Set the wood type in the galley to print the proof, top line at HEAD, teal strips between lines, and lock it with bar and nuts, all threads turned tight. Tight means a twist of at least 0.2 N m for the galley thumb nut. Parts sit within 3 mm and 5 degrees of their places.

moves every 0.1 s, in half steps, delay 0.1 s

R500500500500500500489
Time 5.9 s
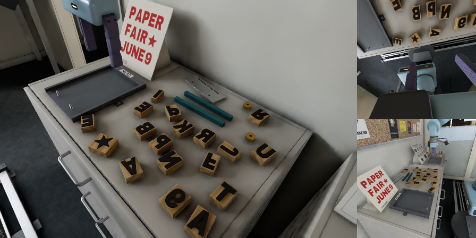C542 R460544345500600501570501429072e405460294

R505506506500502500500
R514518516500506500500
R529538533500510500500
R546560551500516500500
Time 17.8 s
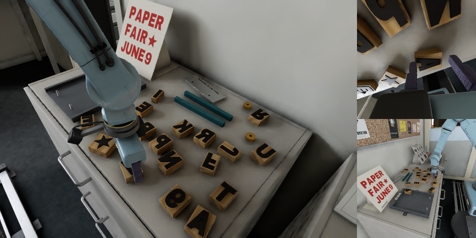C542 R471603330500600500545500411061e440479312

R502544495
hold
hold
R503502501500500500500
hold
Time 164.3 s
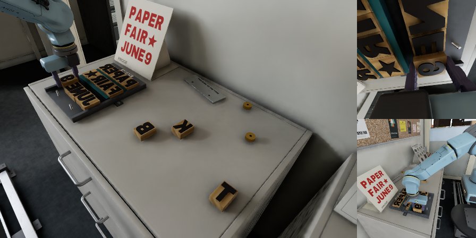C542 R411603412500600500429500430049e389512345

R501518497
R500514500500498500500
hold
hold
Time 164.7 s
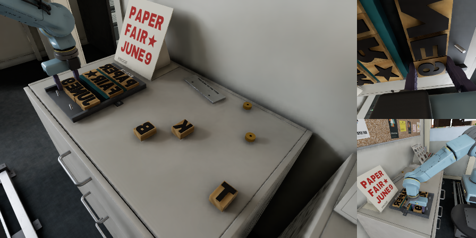C542 R411606412499600500429499430049e389514345

hold
R502502499500500500510
R502502499500500500505
hold
hold
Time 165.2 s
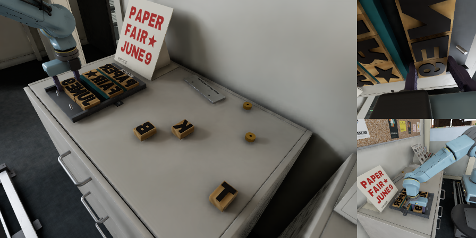C542 R411606412499600500429499430057e390514345

R498496501
R501492502
R502486504
R501482502
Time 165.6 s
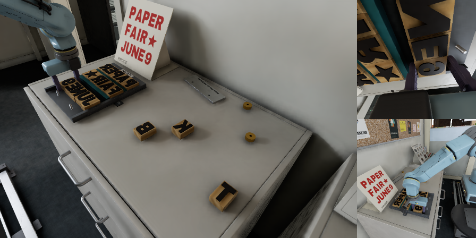C542 R411606412499600500429499430055e390514345

R500476500
R500472500
R491476491
R475484474
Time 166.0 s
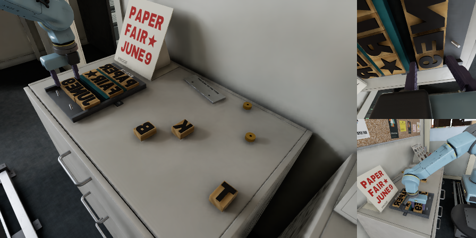C542 R412601412499600500429499430055e390511344

R458490458
R446496446
R453504452
R470512470
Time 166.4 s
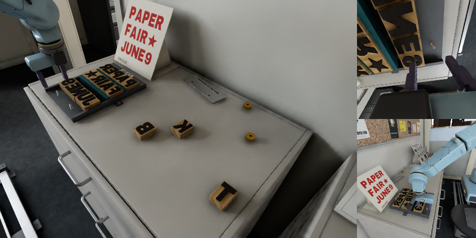C542 R403598404499600500429500430055e384504338

R488522488
R494532496
R504528503
R511518510
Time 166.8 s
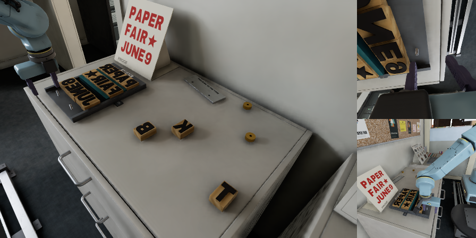C542 R399603400499600500429500430055e380504337

R517506516500498500500
R521502521
R520500519
R512500512
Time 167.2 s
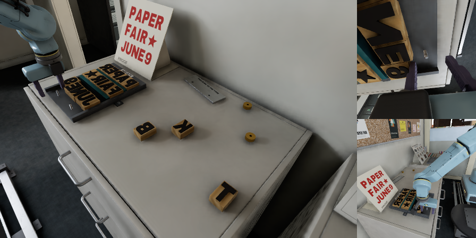C542 R402605403500600500429500429055e383507340

R496500497
R480500481
R476498474
R485500478
